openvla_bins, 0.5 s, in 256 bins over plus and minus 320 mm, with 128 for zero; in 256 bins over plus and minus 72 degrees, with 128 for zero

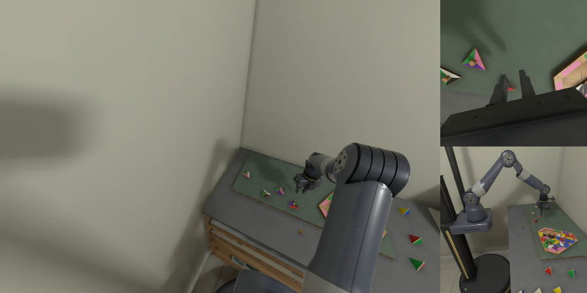R 420 234 784, 0 76 65, 100 -1 1, 24. Base. Camera 768, 0 -75 -66

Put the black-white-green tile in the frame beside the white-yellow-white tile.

79 127 135 128 136 134 56 128 128 128
